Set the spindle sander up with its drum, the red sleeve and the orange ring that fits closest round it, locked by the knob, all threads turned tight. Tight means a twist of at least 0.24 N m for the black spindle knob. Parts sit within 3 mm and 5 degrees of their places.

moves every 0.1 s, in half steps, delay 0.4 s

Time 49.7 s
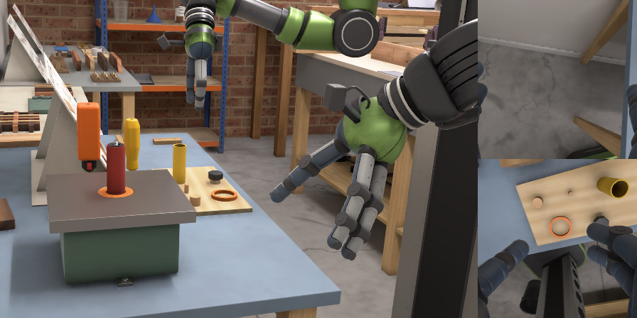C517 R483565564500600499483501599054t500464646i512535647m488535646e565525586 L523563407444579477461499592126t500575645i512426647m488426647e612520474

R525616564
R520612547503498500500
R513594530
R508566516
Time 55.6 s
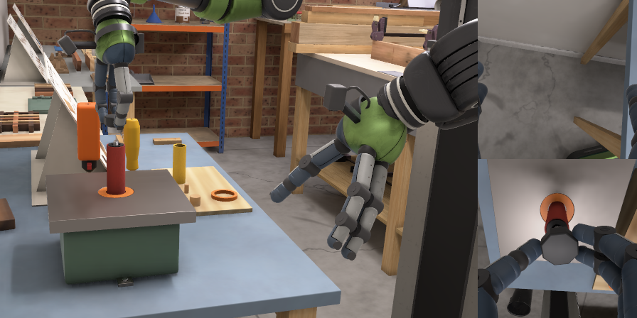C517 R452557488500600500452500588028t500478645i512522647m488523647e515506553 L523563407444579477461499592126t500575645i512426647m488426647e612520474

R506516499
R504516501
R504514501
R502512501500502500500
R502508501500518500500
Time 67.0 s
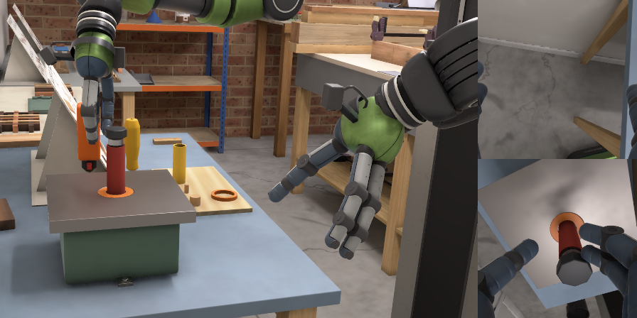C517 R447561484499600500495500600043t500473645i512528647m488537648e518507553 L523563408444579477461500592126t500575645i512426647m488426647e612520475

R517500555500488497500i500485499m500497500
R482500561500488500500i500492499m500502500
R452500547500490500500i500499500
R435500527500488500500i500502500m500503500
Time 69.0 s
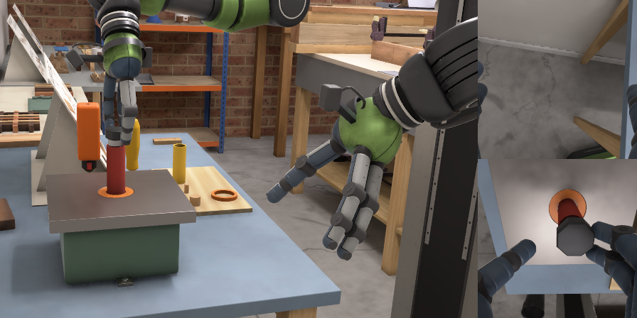C517 R459562487500600499460500591044t500471645i512537648m488527646e523512557 L522563408444579477461500592126t500575645i512426647m488426647e612520475

R460500473500492500500i500502501
R485496456t500502499i500501500
R499498462t500508499
Rt500507499
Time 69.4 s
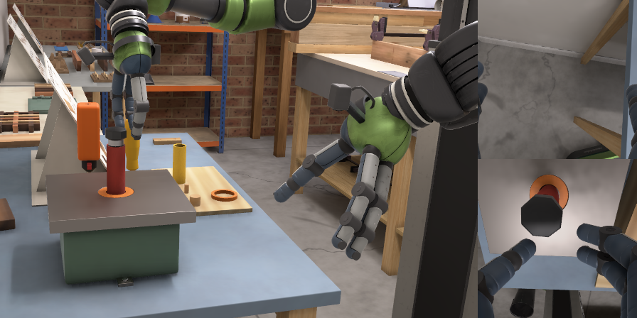C517 R455562494500600500454500589039t500470646i512526646m488526646e517509557 L524563407444579477461499592126t500575645i512426647m488426647e612520474

Rt500503500
Rt500500499
Rt500499500
hold
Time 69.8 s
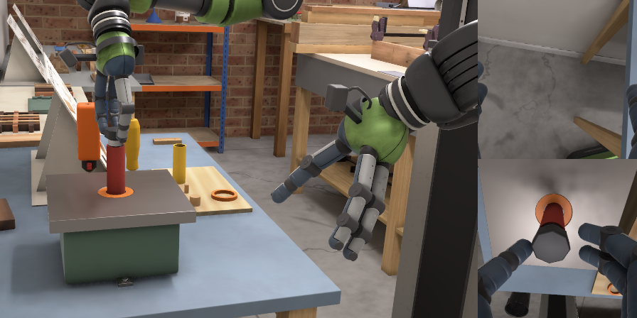C517 R452562488500600500451500587040t500470646i512528647m488528647e515506553 L523564407444579477461499592126t500575645i512426647m488426647e612520474

hold
hold
R500500500
hold
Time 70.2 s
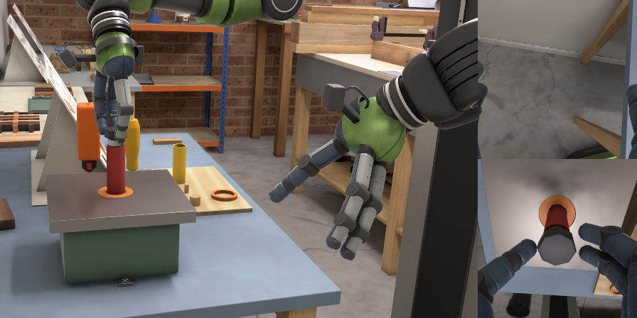C517 R452562488500600500452500588039t500471645i512528646m488528647e515506554 L523563407444579477461500592126t500575645i512426647m488426647e612520475

R502498501
hold
hold
hold
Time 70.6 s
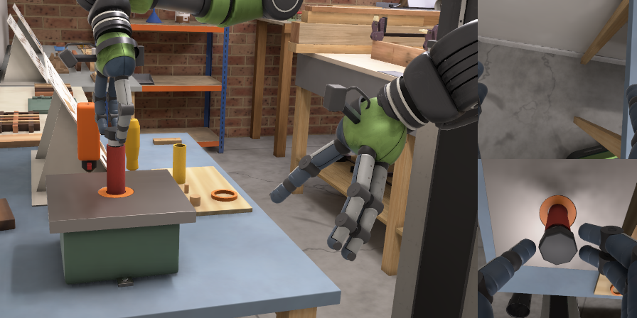C517 R452562488500600500452500588040t500471646i512528646m488528647e515506553 L523563407444579477461499592126t500575645i512426647m488426647e612520474

Rt500504500i500496500m500495500
R502498501500502500500t500505500i500495500
R502498501500512500500t500505500m500494500
R503498502500522500500t500505500i500495500m500494500
R503498502500532500500t500505500i500495500m500499500
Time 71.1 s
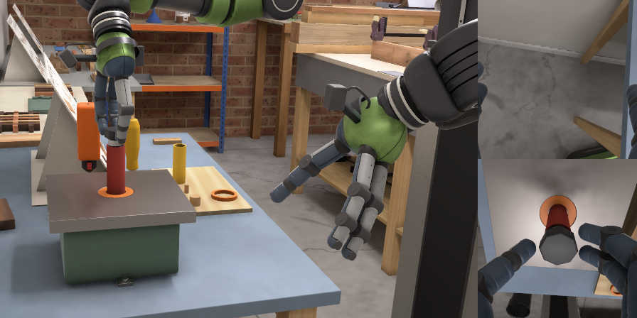C517 R452562488500600500452500588040t500471646i512528646m488528647e515506553 L523563407444579477461499592126t500575645i512426647m488426647e612520474

R503500502500536500500t500500499i500495500
R502500501500536500500t500506498i500496499m500493498
R502500501500536500500t500517494i500488496m500484495
R502498501500536500500t500527488i500480492m500477491
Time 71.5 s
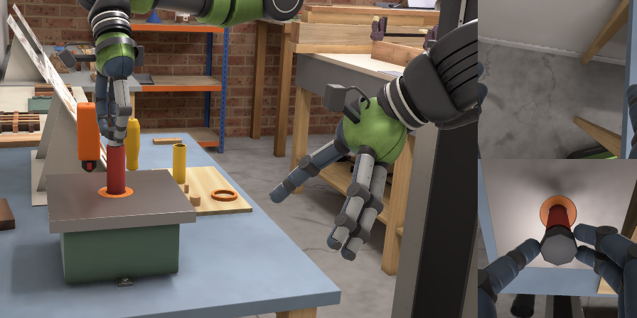C517 R452562488500600500458500591030t500476646i512522647m488523647e516507554 L523563407444579477461499592126t500575645i512426647m488426647e612520474

R503498502500536500500t500529486i500478491m500475490
R503498502499536502500m500475490
R503498502499538502500t500527487
R503498502499538502500
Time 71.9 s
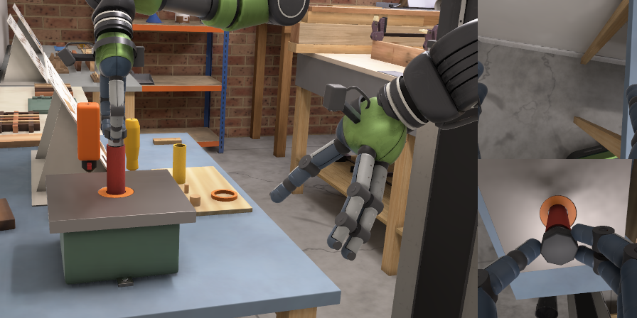C517 R452562488500600500478500598027t500478645i512520646m488522647e519509556 L523563407444579477461499592126t500575645i512426647m488426647e612520474

R503498502498536499500
R503498502498526499500
hold
hold
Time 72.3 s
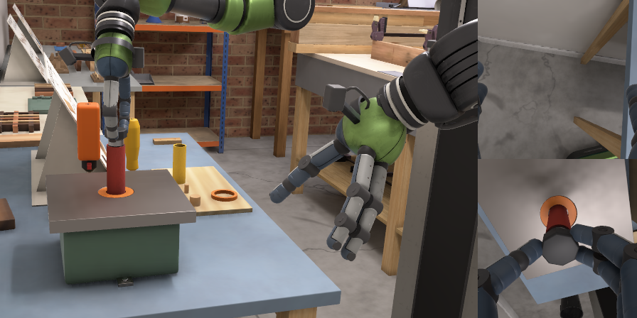C517 R452562488500600500498500600025t500479644i512520646m488522647e522512557 L523563407444579477461499592126t500575645i512426647m488426647e612520474

hold
hold
R504496501t500514495i500489496m500487496
Rt500499500i500499500m500499500
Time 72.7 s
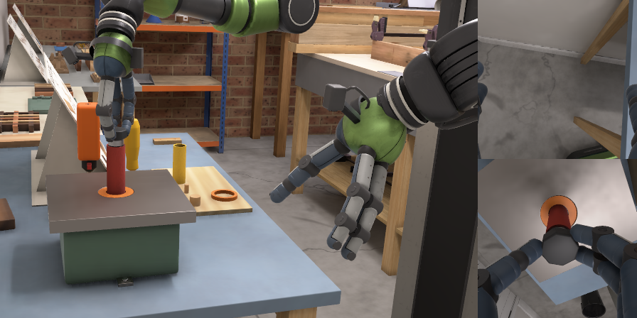C517 R452562488500600500512500599025t500479644i512520646m488522647e523512557 L523563407444579477461499592126t500575645i512426647m488426647e612520474

Rt500499500i500501500m500501500
R504492501t500498500i500503500m500503500
R504474501t500497500i500504500m500503500
R503452502t500492500i500509500m500508500
R508438509499498504500t500484501i500518500m500515500
R517436518500492510500t500483501i500518500m500516500
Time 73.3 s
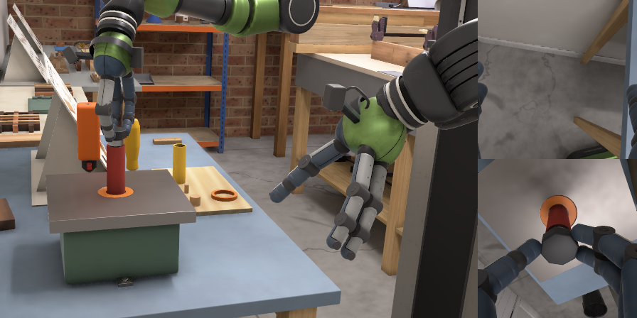C517 R452562488500600500512500599030t500476645i512522647m488524647e524512558 L523563407444579477461500592126t500575645i512426647m488426647e612520474

R534446531500484517500
R546454542499476524500i500506500
R557464550499472532500i500502500
R561468555499470534500t500499500
